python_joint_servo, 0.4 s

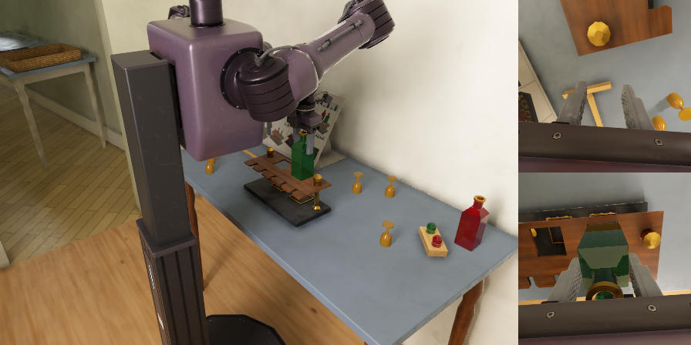R joints 108 -6 -116 96 -60 16 6, 379 86 215, 0 0 -100, 10 -99 0, 52. L joints 108 74 -126 122 -71 -5 -148, 362 319 183, 0 0 -100, -97 23 0, 40. Torso joints 819. Base. Camera -307 -869 780, 42 76 -49, 87 -49 -3
right.servo_j([1.893, -0.112, -2.023, 1.671, -1.054, 0.275, 0.106])
right.gripper.move(0.052)
left.servo_j([1.878, 1.287, -2.196, 2.121, -1.243, -0.092, -2.582])
left.gripper.move(0.040)
torso.move(0.819)
base.move(0.000, 0.000, 0.000)

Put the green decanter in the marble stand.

right.servo_j([1.844, -0.131, -2.060, 1.641, -1.030, 0.239, 0.094])
right.gripper.move(0.042)
